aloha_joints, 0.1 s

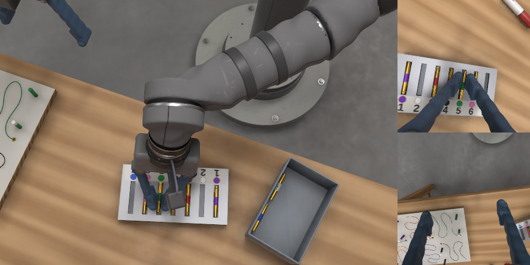R joints 71 52 -61 93 126 -131 80, 556 -341 974, 0 0 -100, -8 100 0, 124. L joints 69 -13 -65 31 60 -82 -92, 742 -63 838, 41 1 -91, 32 -94 13, 6. Camera 817 35 1618, -27 -10 -96, -37 93 1
[1.204, -0.232, -1.131, 0.538, 1.055, -1.431, -1.608, 0.05, 1.234, 0.904, -1.064, 1.628, 2.205, -2.287, 1.397, 1.00]

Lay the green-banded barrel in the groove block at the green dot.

[1.207, -0.236, -1.130, 0.528, 1.054, -1.425, -1.615, 0.12, 1.234, 0.904, -1.064, 1.627, 2.205, -2.287, 1.396, 1.00]
